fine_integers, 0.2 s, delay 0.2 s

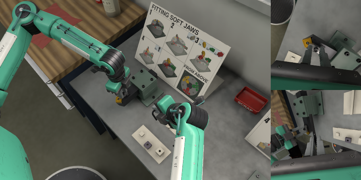R 643 -10 192, -18 69 -70, 17 -68 -71, 6. L 574 167 118, -1 0 -100, 83 56 -1, 21. Base. Camera 485 -362 944, 14 52 -84, 88 -46 -13
64273,-960,19235,-23391,-2849,1317,626,57382,16740,11838,-14693,-27691,103,2102,0,0,0

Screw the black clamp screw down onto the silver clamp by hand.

64282,-961,19251,-23387,-2847,1318,0,57378,16758,11892,-1685,-31278,41,2102,-2,14,-1
